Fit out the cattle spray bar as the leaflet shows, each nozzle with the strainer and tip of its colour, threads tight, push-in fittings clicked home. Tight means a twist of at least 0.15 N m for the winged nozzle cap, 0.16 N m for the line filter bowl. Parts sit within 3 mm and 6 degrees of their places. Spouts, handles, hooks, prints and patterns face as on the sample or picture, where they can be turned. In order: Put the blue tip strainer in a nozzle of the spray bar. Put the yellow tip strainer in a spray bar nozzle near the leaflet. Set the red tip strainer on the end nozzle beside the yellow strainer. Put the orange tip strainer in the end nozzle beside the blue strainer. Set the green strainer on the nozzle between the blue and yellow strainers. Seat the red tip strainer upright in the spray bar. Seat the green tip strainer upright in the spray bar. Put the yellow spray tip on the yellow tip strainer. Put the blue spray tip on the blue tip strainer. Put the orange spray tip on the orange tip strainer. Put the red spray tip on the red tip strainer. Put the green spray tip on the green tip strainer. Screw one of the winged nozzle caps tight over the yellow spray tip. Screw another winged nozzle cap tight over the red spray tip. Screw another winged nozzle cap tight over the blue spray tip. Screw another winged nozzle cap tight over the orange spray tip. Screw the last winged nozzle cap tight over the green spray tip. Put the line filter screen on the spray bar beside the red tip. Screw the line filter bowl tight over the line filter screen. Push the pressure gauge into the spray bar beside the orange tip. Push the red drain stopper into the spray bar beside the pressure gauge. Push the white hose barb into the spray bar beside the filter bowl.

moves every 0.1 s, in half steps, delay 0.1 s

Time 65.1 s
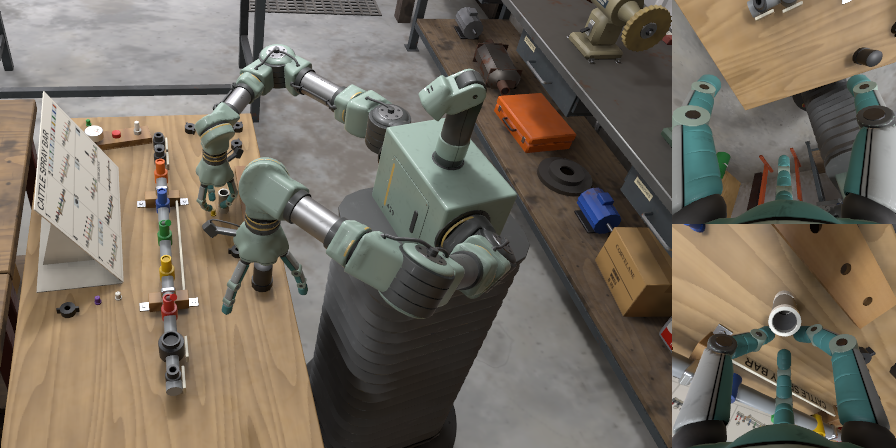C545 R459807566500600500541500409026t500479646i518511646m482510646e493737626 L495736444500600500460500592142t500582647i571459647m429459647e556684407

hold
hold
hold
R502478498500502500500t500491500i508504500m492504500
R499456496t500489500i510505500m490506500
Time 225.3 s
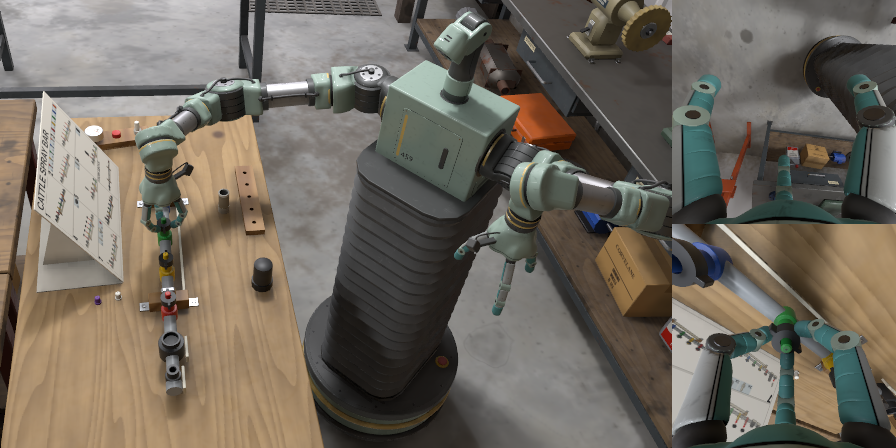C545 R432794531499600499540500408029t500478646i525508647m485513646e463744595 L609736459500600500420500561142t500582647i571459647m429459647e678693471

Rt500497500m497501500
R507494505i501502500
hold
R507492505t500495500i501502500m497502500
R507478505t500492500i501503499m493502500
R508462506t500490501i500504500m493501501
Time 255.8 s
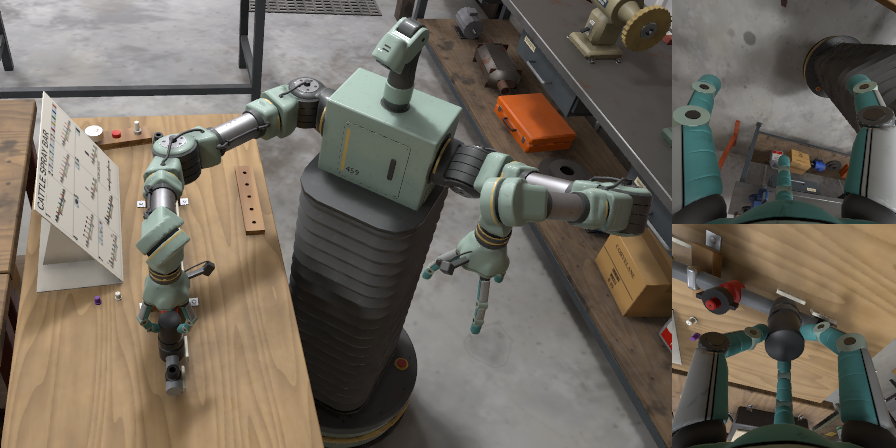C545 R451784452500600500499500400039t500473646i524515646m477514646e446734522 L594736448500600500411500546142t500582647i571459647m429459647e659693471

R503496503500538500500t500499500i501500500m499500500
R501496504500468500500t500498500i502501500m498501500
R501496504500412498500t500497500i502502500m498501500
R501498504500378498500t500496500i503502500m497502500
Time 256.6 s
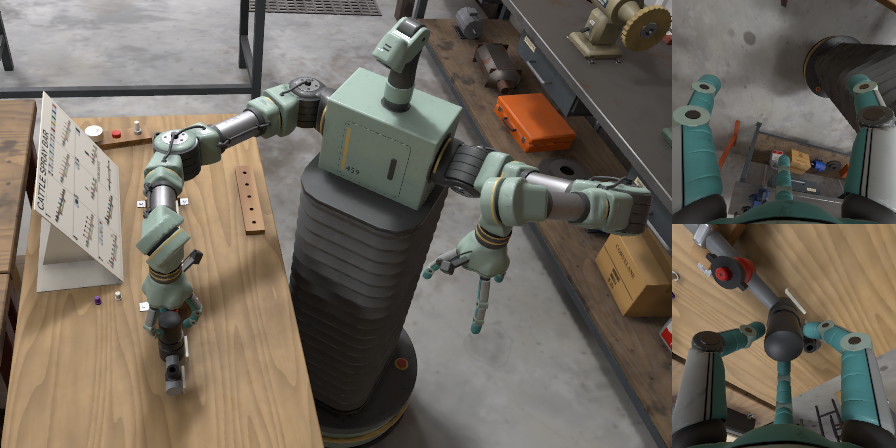C545 R451783452500600500559500419050t500467646i528518647m472516646e446732522 L594736448500600500411500546142t500582647i571459647m429459647e659693471

R499496504500364500500t500499500
R501496504500366500500t500499500i501500500
R501498504500366500500m499500500
R501498504500366500500
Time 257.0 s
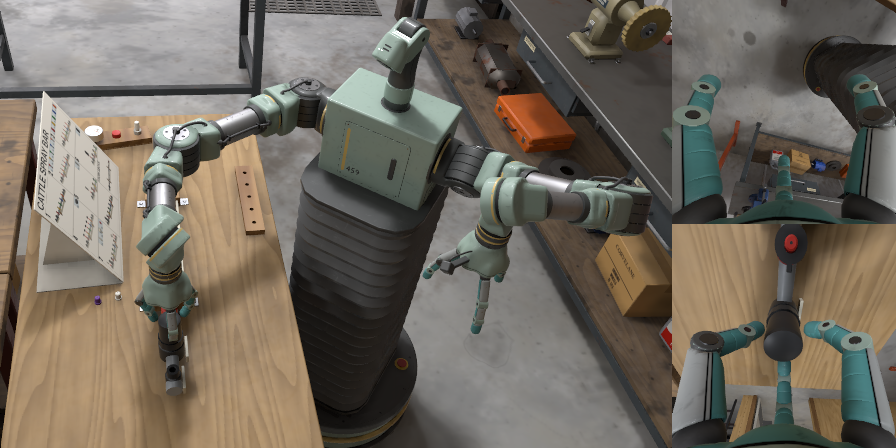C545 R451783452500600500599500489052t500466646i529518647m471517647e446729522 L594736448500600500411500546142t500582647i571459647m429459647e659693471

R499498504500364500500
R499498504500364500500
R500496502500364498500
R501498504500364498500
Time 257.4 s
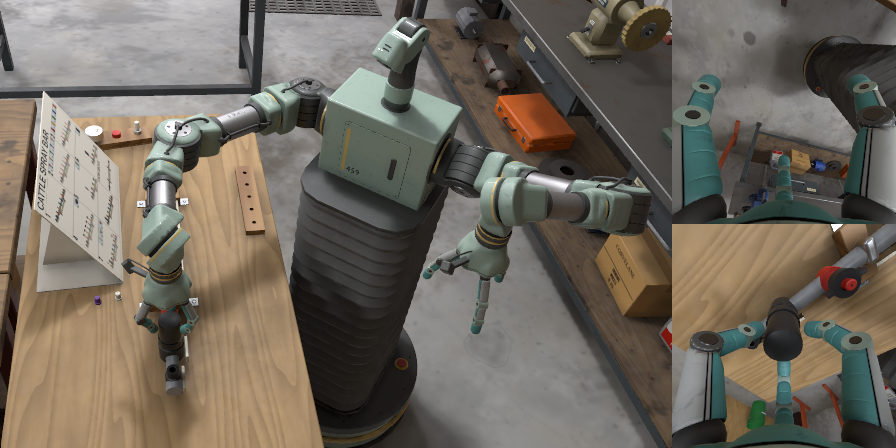C545 R451784452500600501576500565052t500466646i529518647m470517647e446725523 L594736448500600500411500546142t500582647i571459647m429459647e658693471

R501496504500366498500e505498497
R501498504498366500500
R499498504498366500500
R499498504500364500500
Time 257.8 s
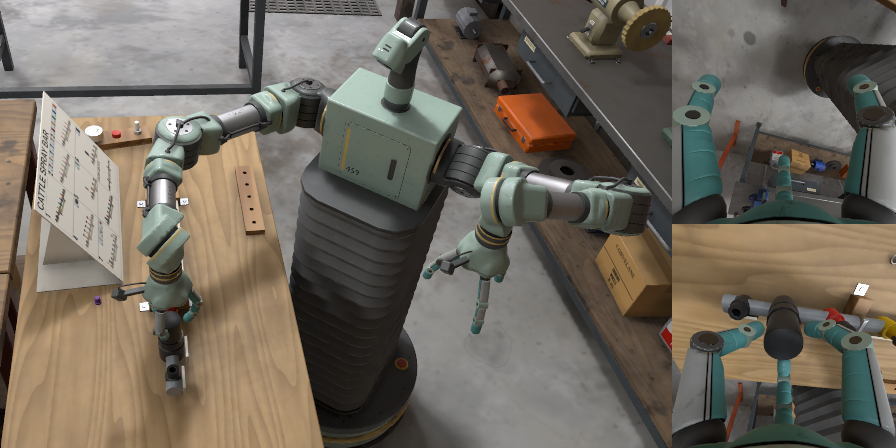C545 R451784452500600500504500600052t500466646i529518647m470517647e446724523 L594736448500600500411500546142t500582647i571459647m429459647e658693471

R499496504500364500500
R500496502500364500500
R500496502500364500500
R500498502500364500500
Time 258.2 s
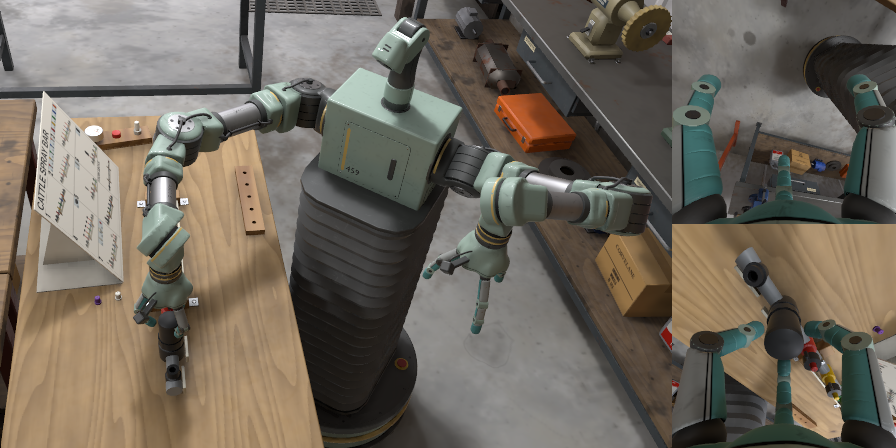C545 R451783452500600500429500571052t500466646i529518647m470517647e446721523 L594736448500600500411500546142t500582647i571459647m429459647e658693471

R499498504500366500500
R499498504500366498500
R499498504500366498500i500499500m501500500
R501498504500364498500t500504499i495496498m506497498
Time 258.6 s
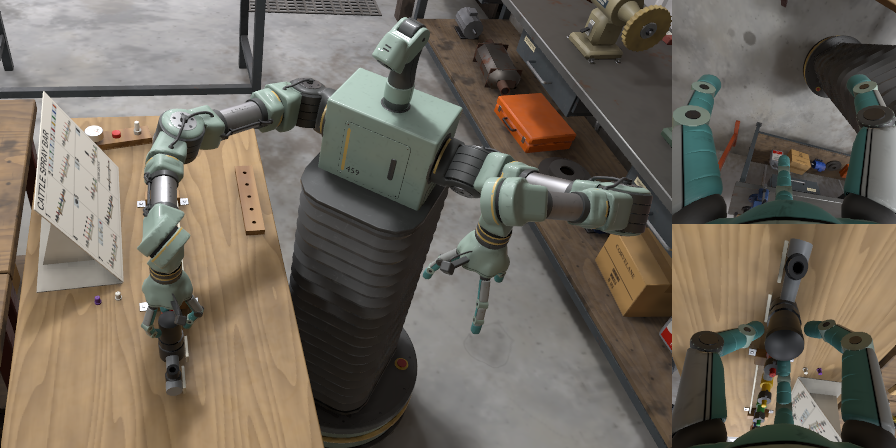C545 R451783452500600500400500496052t500466646i529518647m470517647e447719523 L594736448500600500411500546142t500582647i571459647m429459647e658693471

R501498504500372500500t500502500i498499500m502499500
R501498504500410500500t500505499i493496498m506496498
R499496504500454500500t500509498i488493496m512493496
Rt500499501i501501501m499501501
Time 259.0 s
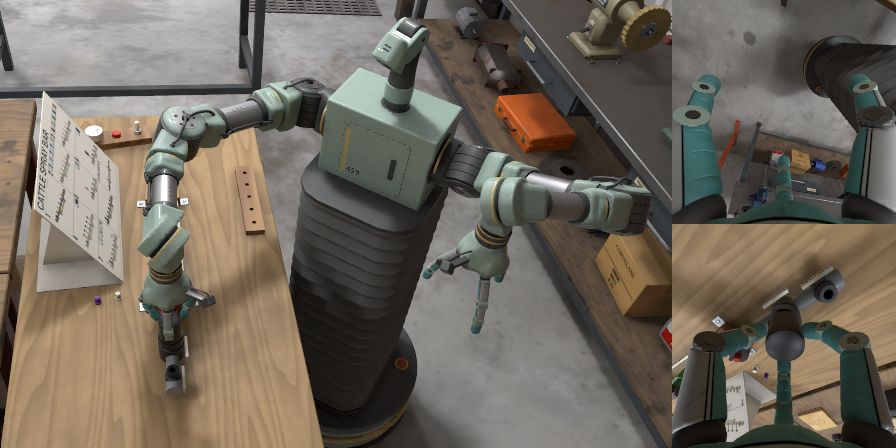C545 R451784452500600500425500434044t500470646i526515646m474515646e447718523 L594736448500600500411500546142t500582647i571459647m429459647e658693471

R501496504t500497501i502501501m498502501
Rt500502500i495497499m505498499
R501498504t500510497i487492495m514493495
Rt500514495i482489492m518490492
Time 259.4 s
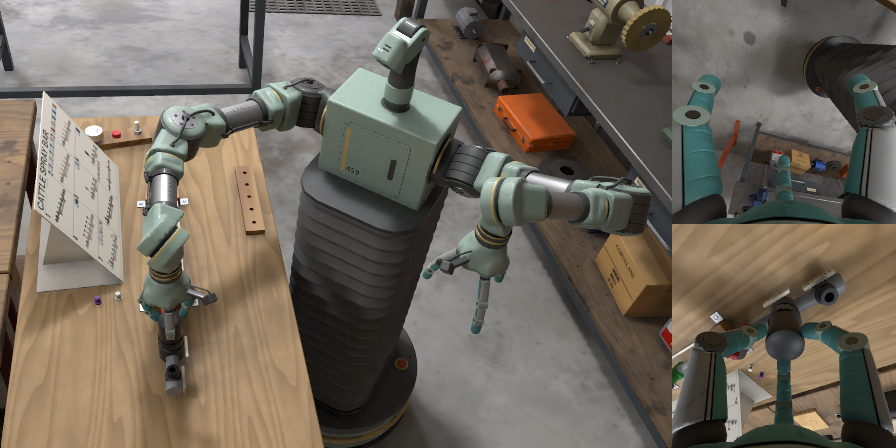C545 R451783452500600500427500432042t500471646i525515646m475514646e447717523 L594736448500600500411500546142t500582647i571459647m429459647e659693471

hold
hold
Rm516491493
hold
Ri483491493
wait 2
R501496504500546500500
R501496504500592500500
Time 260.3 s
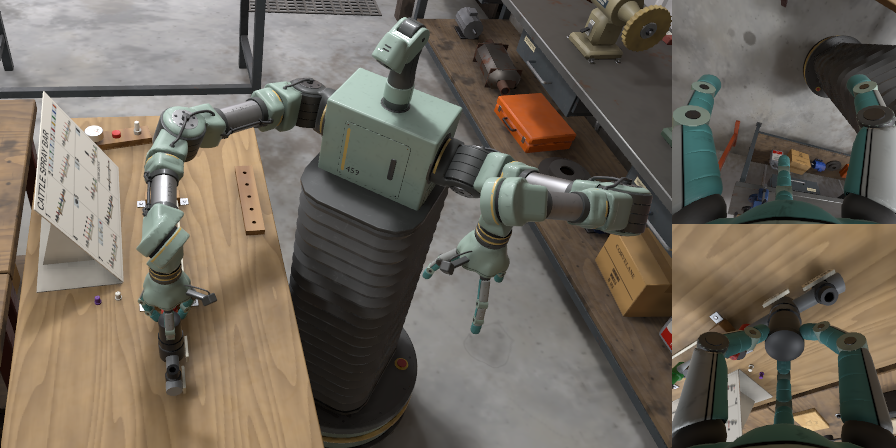C545 R451783452500600500426500433039t500473645i524514646m476514646e447717523 L594736448500600500411500546142t500582647i571459647m429459647e659693471

R501498504500626500500
R501496504500632500500
R501496504500634500500e501518496
R499496504500636500500
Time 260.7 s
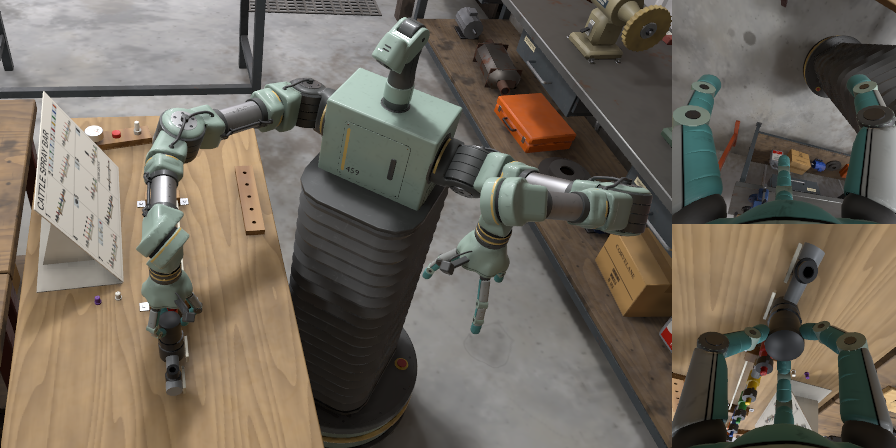C545 R451784452500600500400500499039t500473645i525514646m476514646e447718522 L594736448500600500411500546142t500582647i571459647m429459647e659693471

R499496504500636502500
R499496504500636502500
R501496504500636502500
R501496504500636500500
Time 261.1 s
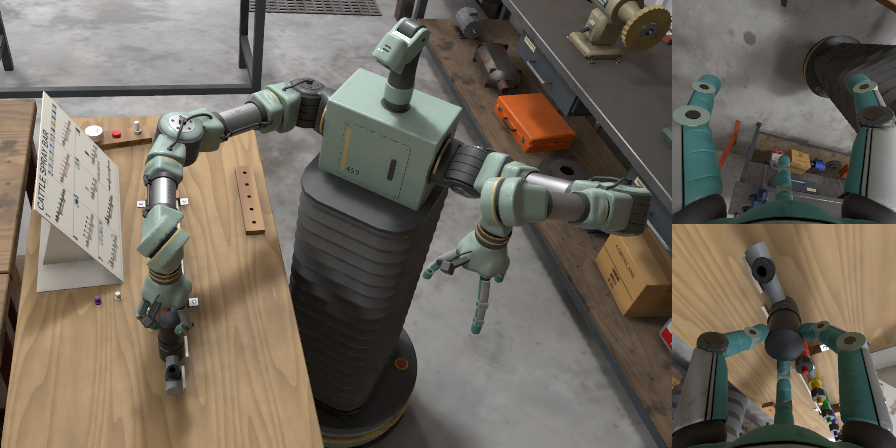C545 R451784452500600500431500572039t500473645i525513646m476513646e447721522 L594736448500600500411500546142t500582647i571459647m429459647e659693471

R501496504500636500500
R499496506500636500500
R499496506500636500500i482493493
R501496506500636500500
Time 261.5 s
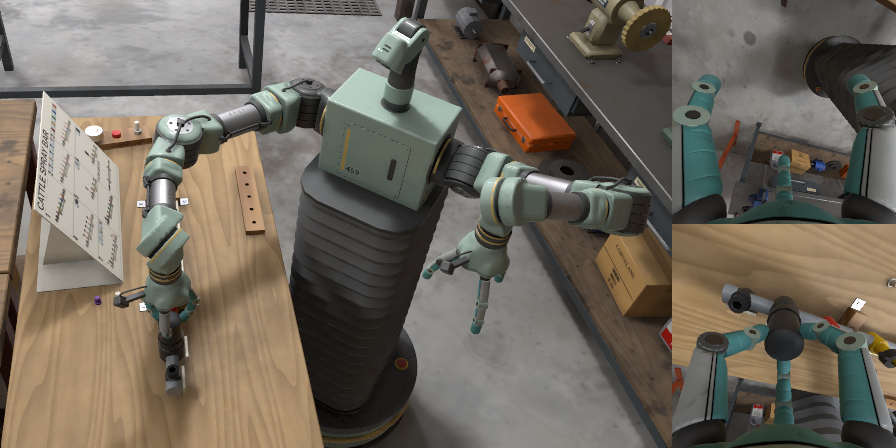C545 R451784452500600500507500600039t500472645i524513646m476513646e446723523 L594736448500600500411500546142t500582647i571459647m429459647e659693471

R501496506500634500500e503520493
R501496506500634500500
R501494506500636500500
R501494506500636500500
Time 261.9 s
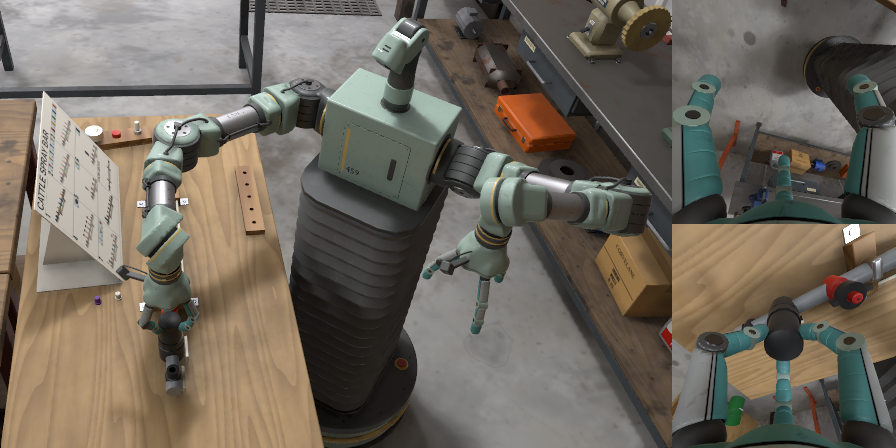C545 R451784452500600500577500564039t500472645i524514646m476513646e446725523 L594736448500600500411500546142t500582647i571459647m429459647e659693471

R501494504500636500500
R501494504500636500500
R501494504500636500500
R501494506500636500500
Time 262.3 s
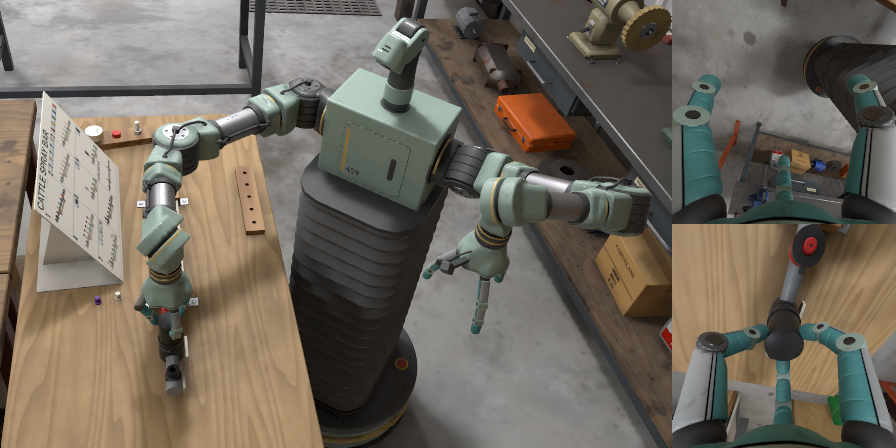C545 R451784452500600500599500486039t500472645i524514646m476513646e445728523 L594736448500600500411500546142t500582647i571459647m429459647e659693471

R501494506500636500500e508524488
R501494506500636500500i484492493m517493493
R501494504500634500500
R501494504500634500500
